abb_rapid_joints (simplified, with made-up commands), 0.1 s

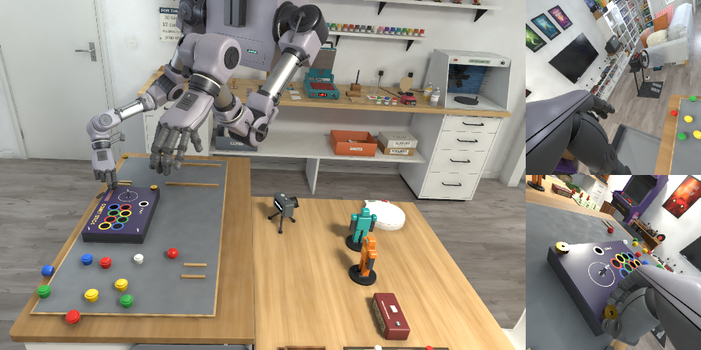R joints -5 27 85 63 -66 -73, 371 -358 951, -1 0 -100, 50 87 -1, 18, tips 15 30 124, 22 63 126, 5 62 125, -12 41 57, -27 39 53. L joints 40 -3 105 -3 -108 -1, 590 255 1362, 0 0 -100, -100 0 0, 96, tips 15 12 123, 26 -105 124, 5 -106 125, -16 -106 122, -40 -102 103. Torso joints 747. Base. Camera 1079 793 1723, -73 -48 -48, -58 81 7
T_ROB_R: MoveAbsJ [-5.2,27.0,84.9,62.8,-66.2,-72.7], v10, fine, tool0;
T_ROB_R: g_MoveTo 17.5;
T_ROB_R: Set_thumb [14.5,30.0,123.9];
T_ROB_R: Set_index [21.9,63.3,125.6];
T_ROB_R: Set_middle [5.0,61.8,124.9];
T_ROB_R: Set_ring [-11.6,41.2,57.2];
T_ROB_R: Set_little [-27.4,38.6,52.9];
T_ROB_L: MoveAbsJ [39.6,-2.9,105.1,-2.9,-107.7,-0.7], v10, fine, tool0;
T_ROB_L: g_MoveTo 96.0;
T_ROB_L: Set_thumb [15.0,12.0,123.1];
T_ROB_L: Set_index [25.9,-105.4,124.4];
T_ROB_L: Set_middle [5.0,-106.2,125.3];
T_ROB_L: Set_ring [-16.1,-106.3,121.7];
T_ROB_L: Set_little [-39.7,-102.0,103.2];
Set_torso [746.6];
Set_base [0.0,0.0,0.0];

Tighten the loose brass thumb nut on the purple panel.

T_ROB_R: MoveAbsJ [-13.3,24.1,92.7,48.7,-49.7,-43.5], v600, fine, tool0;
T_ROB_R: g_MoveTo 2.9;
T_ROB_R: Set_thumb [16.5,36.0,121.9];
T_ROB_R: Set_index [21.9,58.2,123.6];
T_ROB_R: Set_middle [5.0,59.8,123.9];
T_ROB_R: Set_ring [-11.5,41.3,56.9];
T_ROB_R: Set_little [-27.3,39.1,51.6];
T_ROB_L: MoveAbsJ [39.6,-2.9,105.1,-3.0,-107.7,-0.8], v10, fine, tool0;
